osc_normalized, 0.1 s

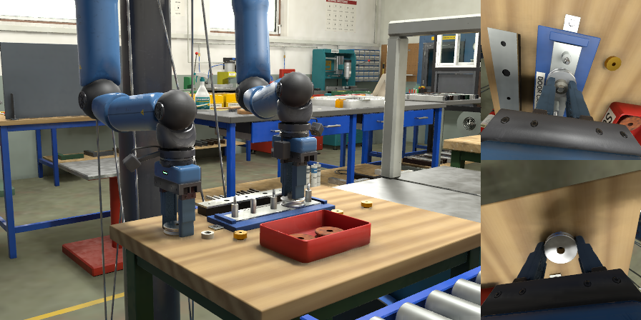R 389 -204 893, -1 0 -100, -100 0 1, 52. L 412 75 926, 0 0 -100, 100 0 0, 23. Base. Camera 1235 -698 1191, -78 60 -17, 61 80 0

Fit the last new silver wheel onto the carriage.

[0.000, 0.000, 0.000, 0.000, 0.000, 0.000, 0.10, 0.000, 0.000, 0.000, 0.000, 0.000, 0.000, 0.24, 0.000, 0.000, 0.000]
